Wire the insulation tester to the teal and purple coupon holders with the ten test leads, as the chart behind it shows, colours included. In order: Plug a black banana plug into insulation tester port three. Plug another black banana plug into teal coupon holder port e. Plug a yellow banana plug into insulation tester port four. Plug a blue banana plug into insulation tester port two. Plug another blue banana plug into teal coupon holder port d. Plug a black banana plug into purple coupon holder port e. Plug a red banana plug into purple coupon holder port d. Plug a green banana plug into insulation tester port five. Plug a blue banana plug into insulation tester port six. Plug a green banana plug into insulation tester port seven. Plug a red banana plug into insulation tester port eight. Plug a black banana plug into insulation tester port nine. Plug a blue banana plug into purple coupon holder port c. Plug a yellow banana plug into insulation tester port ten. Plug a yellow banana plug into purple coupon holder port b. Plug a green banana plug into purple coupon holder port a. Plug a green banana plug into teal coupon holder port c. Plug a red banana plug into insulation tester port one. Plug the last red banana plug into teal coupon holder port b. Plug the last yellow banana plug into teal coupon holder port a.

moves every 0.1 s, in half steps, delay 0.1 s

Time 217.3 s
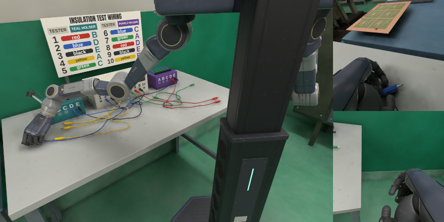C530 R637592518460591495487500599012t517528606i517566608m506543574r490540566l479539559e640590438 L348631425460591508519500598012t517472606i517434608m506456574r490460566l479461560e451573436

hold
hold
Lt500495500i501505500
hold
hold
Li500505500
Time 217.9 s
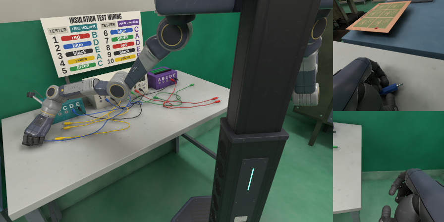C530 R637592518460591495487500599012t517528606i517566608m506543574r490540566l479539559e640590438 L348632425460591508519500598007t518469606i518438608m506456574r490460566l479461560e451573436

Lt500498500i500505500
L502502498i500505500
Lt500500499i500501499
Lt501491495i502508495m500500498r500500498l500499498
Lt502483490i504515489m500500497r500500497l501500497
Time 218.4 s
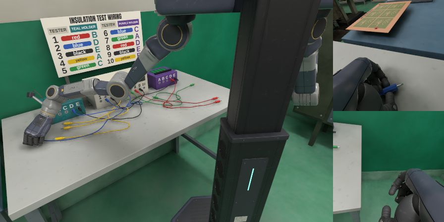C530 R637592518460591495487500599012t517528606i517566608m506543574r490540566l479539559e640590438 L348632425460591508519500598003t518467606i518443608m507456574r490460566l479461560e451573436

Lt502479488i504518487m500500497l501500497
L502496500t502483491i503516490m500500497r500500497l501500497
L502480498t501484492i503515491m500500497r500500497
L506458500t501489495i502512495m500500497l500500498
L524436504502504500500t501492496i501509496m500500497r500500497l500500498
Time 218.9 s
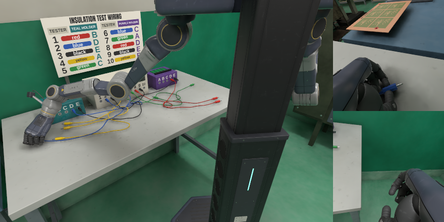C530 R637592518460591495487500599012t517528606i517566608m506543574r490540566l479539559e640591438 L348631425460591508519500598000t518465605i519443607m507456570r490460562l479461556e451574436

L548426509502506500500m500500497l500500498
L572434513502510500500t502489494i501511493m500500497r500499497l500499498e564552497
L590446517504512498500t502486492i503514491m500500497l500499498
L604452520504514498500t502484491i503515490
L614450524506516498500t502482489i503517488m500499498r499499499l500499499
